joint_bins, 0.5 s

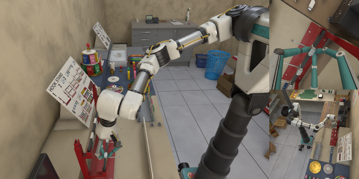R joints 67 2 -89 71 58 -80 71, 640 111 149, 17 0 -99, 99 0 17, 6, tips 0 -18 198, 4 3 199, -4 3 199. Torso joints 522. Base. Camera 531 526 760, -5 -83 -55, -100 6 0

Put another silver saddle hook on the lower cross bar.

131 133 131 142 129 120 134 52 128 109 134 162 147 139 95 147 139 128 128 128 128
